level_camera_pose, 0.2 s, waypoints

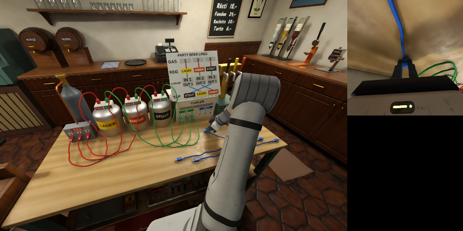R 225 579 606, -43 87 25, -49 1 -87, 15. Base. Camera 1396, 0 60 80, 100 0 0
R556645401457587525451501413015 B500500500

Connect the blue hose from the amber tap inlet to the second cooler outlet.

R556638402457587525450500413000
